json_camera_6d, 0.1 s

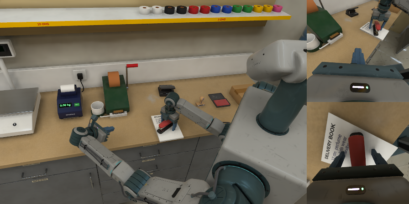R 92 141 1342, -6 74 67, 69 51 -51, 84. L -221 143 1140, 54 -6 84, 75 48 -45, 0. Camera 1010, 7 -75 -66
{"right": {"position": [0.092, 0.141, 1.342], "rotation": [0.718, -0.437, 0.542, 0.694, 0.513, -0.506], "gripper": 0.084}, "left": {"position": [-0.221, 0.143, 1.140], "rotation": [0.373, -0.877, -0.303, 0.755, 0.477, -0.451], "gripper": 0.000}}

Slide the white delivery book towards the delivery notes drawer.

{"right": {"position": [0.037, 0.152, 1.338], "rotation": [0.709, -0.366, 0.603, 0.695, 0.510, -0.508], "gripper": 0.084}, "left": {"position": [-0.224, 0.143, 1.142], "rotation": [0.371, -0.878, -0.302, 0.755, 0.475, -0.452], "gripper": 0.000}}
